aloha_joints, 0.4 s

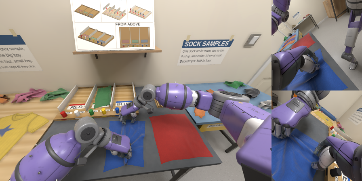R joints 81 58 -66 109 82 -53 -23, 476 -154 41, 1 -1 -100, 43 90 0, 28, tips 15 25 125, 24 68 126, 6 68 125, -10 41 66. L joints 73 22 -65 108 76 -78 -43, 343 -62 17, 0 0 -100, 43 91 0, 0, tips 19 -50 122, 24 -65 125, 5 -51 125, -10 -43 56. Torso joints 400. Base. Head -28 36. Camera 174 -41 496, 71 -38 -59, -47 -88 0
[1.267, 0.387, -1.131, 1.892, 1.320, -1.360, -0.757, 0.00, 0.019, -0.050, 0.122, 0.024, -0.065, 0.125, 0.005, -0.051, 0.125, -0.010, -0.043, 0.056, 1.413, 1.015, -1.148, 1.894, 1.440, -0.925, -0.401, 0.29, 0.015, 0.025, 0.125, 0.024, 0.068, 0.126, 0.006, 0.068, 0.125, -0.010, 0.041, 0.066, 0.400, 0.000, 0.000, 0.000, -0.487, 0.630]

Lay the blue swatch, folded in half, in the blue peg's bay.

[1.267, 0.387, -1.131, 1.892, 1.319, -1.360, -0.757, 0.01, 0.017, -0.060, 0.117, 0.023, -0.061, 0.123, 0.005, -0.043, 0.120, -0.010, -0.043, 0.056, 1.400, 1.009, -1.149, 1.892, 1.427, -0.905, -0.382, 0.33, 0.015, 0.023, 0.125, 0.024, 0.070, 0.126, 0.006, 0.070, 0.125, -0.010, 0.041, 0.065, 0.400, 0.000, 0.000, 0.000, -0.487, 0.629]
